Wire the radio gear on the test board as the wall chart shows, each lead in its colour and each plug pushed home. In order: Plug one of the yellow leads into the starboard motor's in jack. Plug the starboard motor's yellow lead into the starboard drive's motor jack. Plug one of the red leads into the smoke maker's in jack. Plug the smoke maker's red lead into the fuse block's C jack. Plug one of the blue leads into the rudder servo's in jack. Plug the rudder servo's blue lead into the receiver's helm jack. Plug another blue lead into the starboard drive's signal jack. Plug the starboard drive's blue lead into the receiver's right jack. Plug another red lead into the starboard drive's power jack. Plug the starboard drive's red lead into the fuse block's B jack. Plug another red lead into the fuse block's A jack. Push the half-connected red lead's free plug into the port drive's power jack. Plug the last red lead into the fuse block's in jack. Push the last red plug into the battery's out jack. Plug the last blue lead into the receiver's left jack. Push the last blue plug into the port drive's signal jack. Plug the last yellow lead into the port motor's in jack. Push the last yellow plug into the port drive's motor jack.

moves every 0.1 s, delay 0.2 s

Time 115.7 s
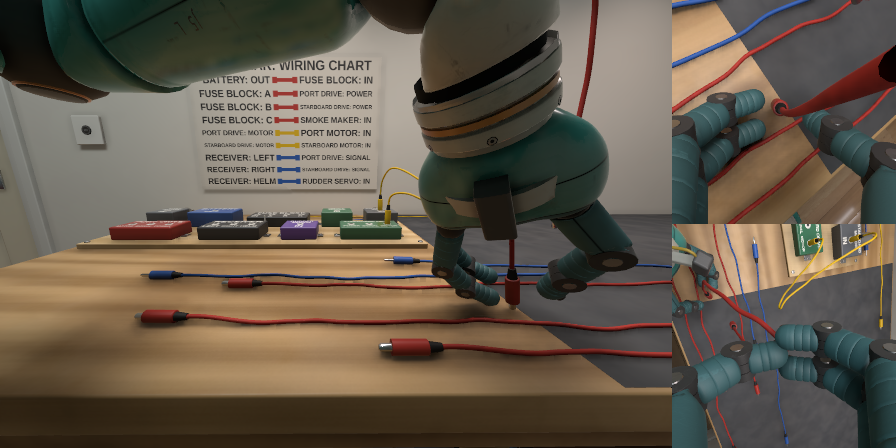C512 R547452304485591540511462592000t500494629i512503630m488504631e619430260 L537519293551580533577476441026t500522646i512479647m488479646e438468301 E500513

Lt500495500i500504500m500503500
Lt500494500i500505500m500504500
Lt500494500i500505500m500504500
Lt500494500i500505500m500504500
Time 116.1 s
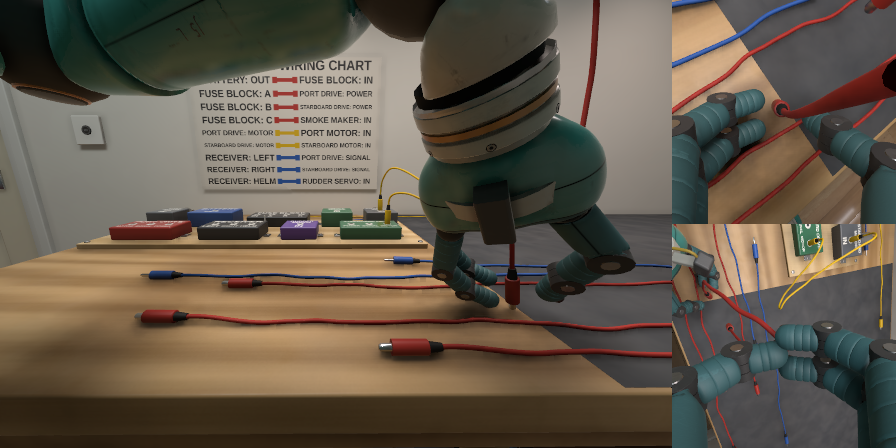C512 R547452304485591540511462592000t500494629i512503630m488504631e619430260 L537520293551580533577476441024t500521646i512479647m488480646e438468301 E500513

Lt500494500i500505500m500504500
Lt500494500i500505500m500504500
Lt500494500i500505500m500504500
Lt500494500i500505500m500504500
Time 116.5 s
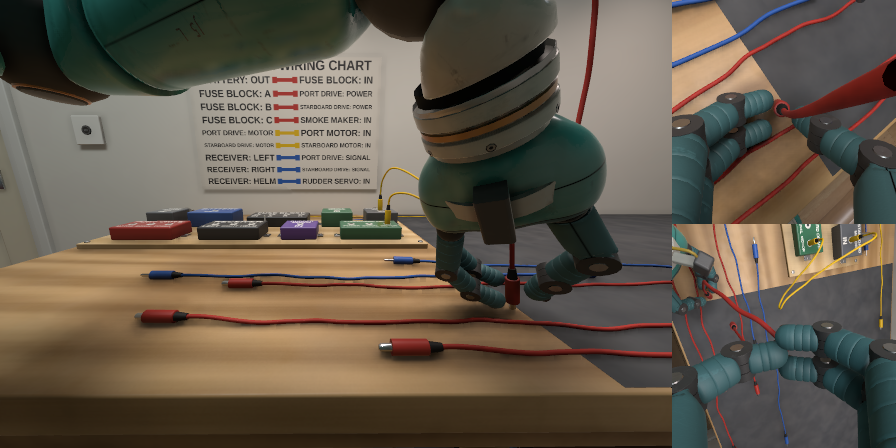C512 R547452304485591540511462592000t500494629i512503630m488504631e619430260 L537520293551580533577475441011t500513646i512485647m488485646e438468301 E500513

Lt500500499i500500499m500504500
Li500500499m500504500
Lt500501499m500504500
Lm500505500
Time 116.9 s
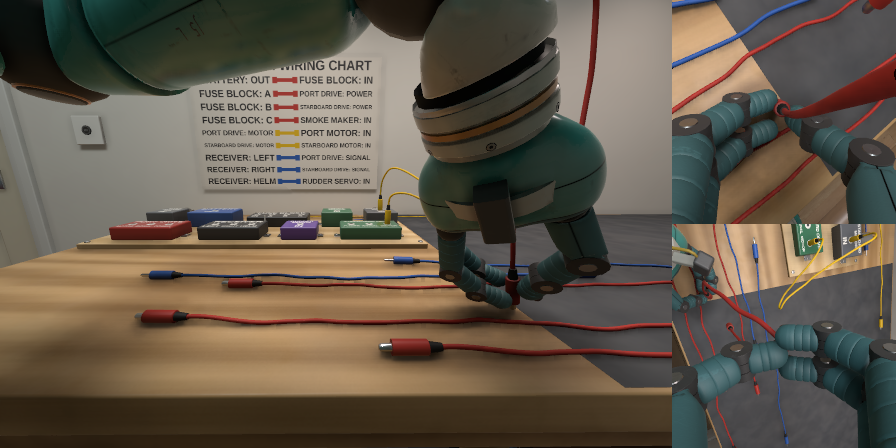C512 R547452304485591540511462592000t500494629i512503630m488504631e619430260 L537519293551580533577475441004t500509646i512487648m488489646e438468301 E500513

Lm500505500
Lt500496498i500503499m500501499
Lt500492497i500506498m500503498
Lt500489495i500509497m500504497
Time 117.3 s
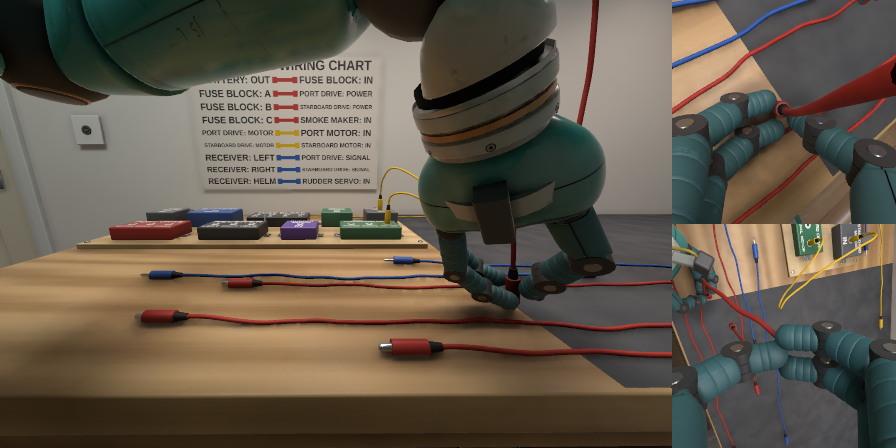C512 R547452304485591540511462592000t500494629i512503630m488504631e619430260 L537520293551580533577476441003t500511646i512487647m488494647e438468301 E500513

Lt500491496
Li500510496m500504498
Li500511496
Lt500494497
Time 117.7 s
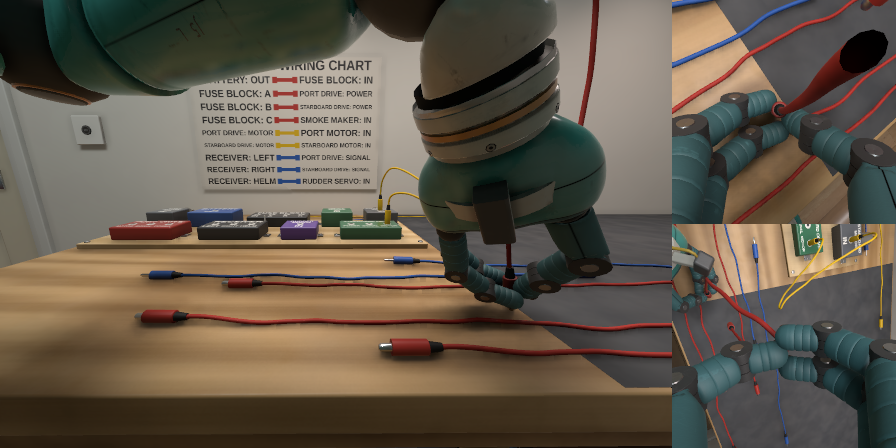C512 R547452304485591540511462592000t500494629i512503630m488504631e619430260 L537520293551580533577476441000t500507644i512487647m488497644e438468301 E500513

hold
hold
hold
hold
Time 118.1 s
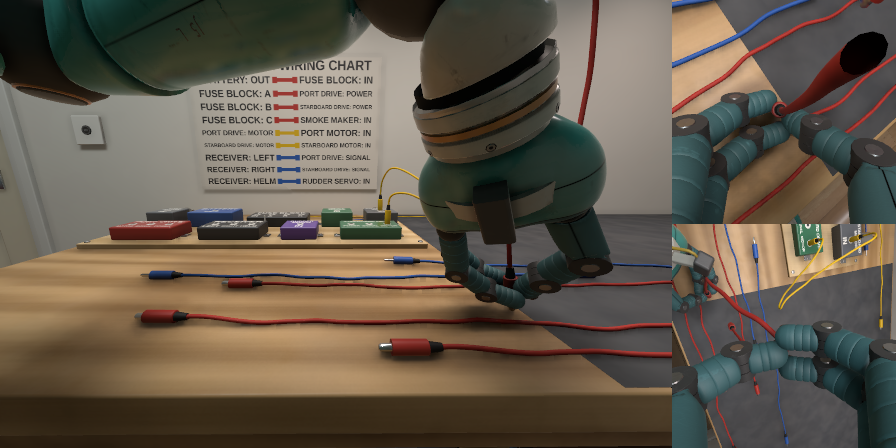C512 R547452304485591540511462592000t500494629i512503630m488504631e619430260 L537520293551580533577475441000t500507644i512487647m488498644e438468301 E500513

R505492501499504502500 L498485503
R510484504499508504500 L496470506
R510480506499510504500 L493467512500499501500e491473499
R508480508498511504500 L490470517500499502500e488474498
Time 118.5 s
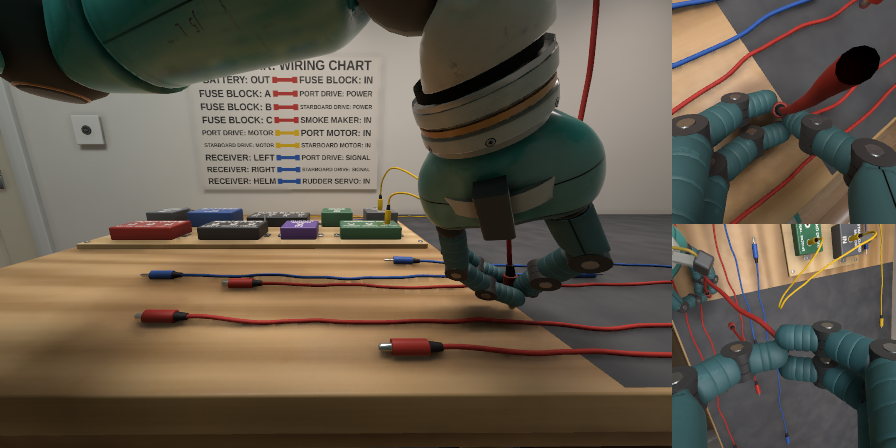C512 R547451304485591540514462592000t500494629i512503630m488504631e619430260 L537517293551580533577475441000t500507644i512487647m488498644e438467301 E500513

R504480512498511504500 L488471521500499502500
R500480514499510504500 L487473523499499503500
R498480513499510504500 L487472523499498503500
R497480512499511505500 L486472523500498503500
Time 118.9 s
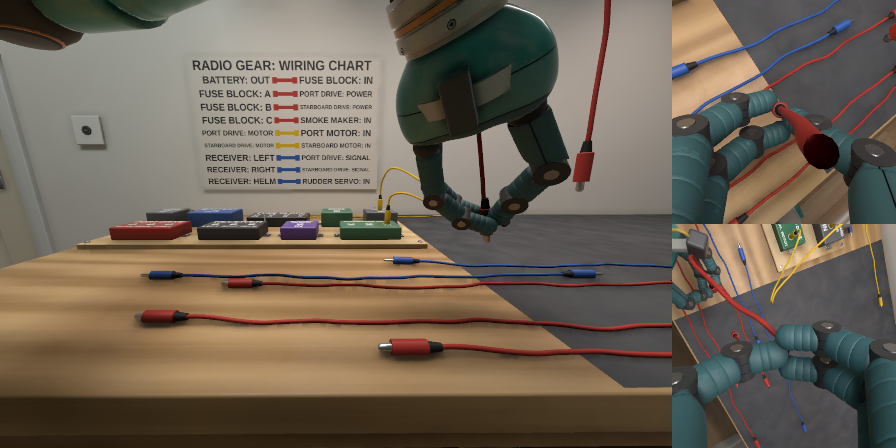C512 R551442308485591539531466589000t500494629i512503630m488504631e618428261 L532503300549581534578477442000t500507644i512487647m488498644e432456300 E500513

R496482512499511505500e488490507 L486474523500499503500
R494485512498510504500e488490507 L486476525500499502500
R491490513499510504500 L485482527500498502500
R489496514499510504500 L484488529500498503500
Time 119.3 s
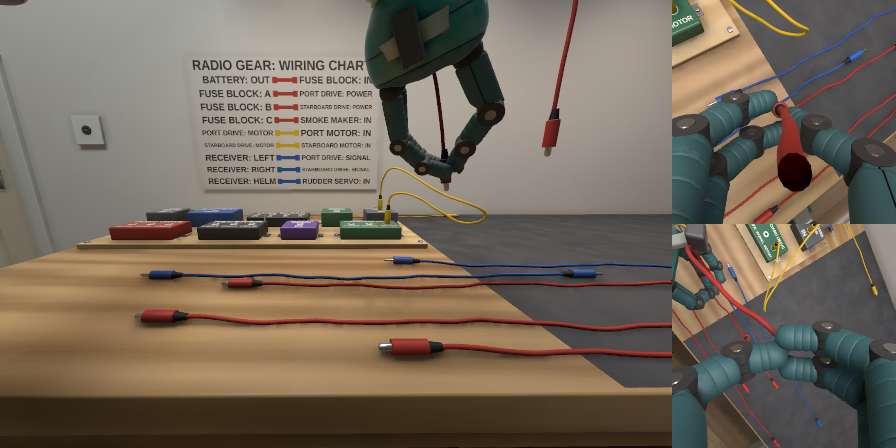C512 R550434314485591540547471583000t500494629i512503630m488504631e613424265 L526491311544583534581480444000t500507644i512487647m488498644e427448298 E500513

R487503514499510505500 L482494531500499503500
R485506515499510505500 L482497532500499503500
R483509515498510504500 L481500533500498503500
R481510514499510504500 L481500533500498502500
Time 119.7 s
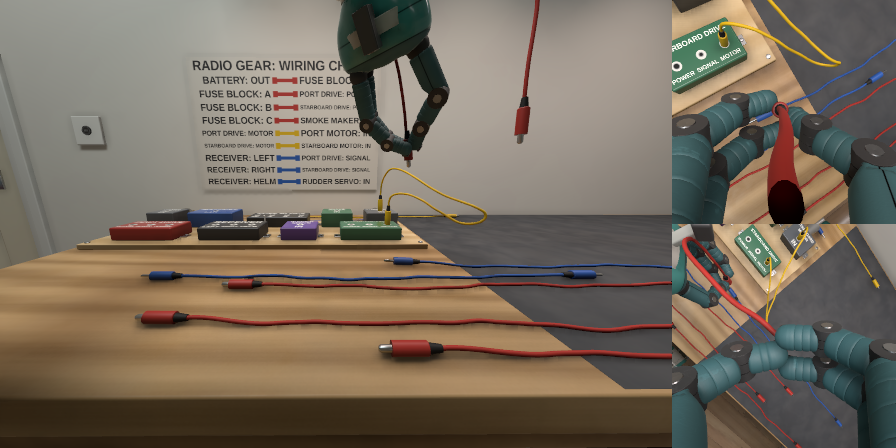C512 R545432320485591540561477576000t500494629i512503630m488504631e607422269 L519486323540585535582483446000t500507644i512487647m488498644e422446297 E500513

R480510513499510505500 L481500534500498502500
R480511511499510505500 L481500533500498503500
R478511511499510505500 L481500533t500494498i500511495
R477512510499510505500 L481499533500499502500
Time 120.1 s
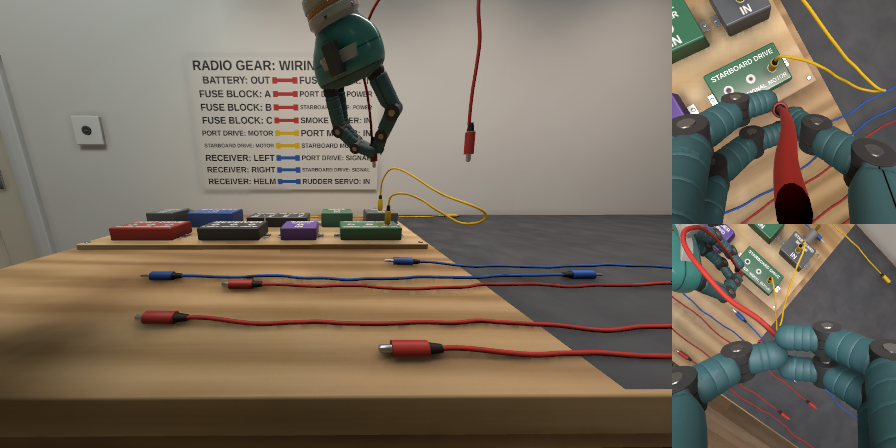C512 R537436326485591539573483566000t500494629i512503630m488504631e601422274 L510485338536586535584486448000t500507644i512487647m488498644e419448296 E500513

R475514508498510505500e485498509 L481499533500498503500
R475516506498510504500 L482501532500498503500
R476520502499510505500 L484505530500499503500
R478525498499510505500 L485512526500498503500
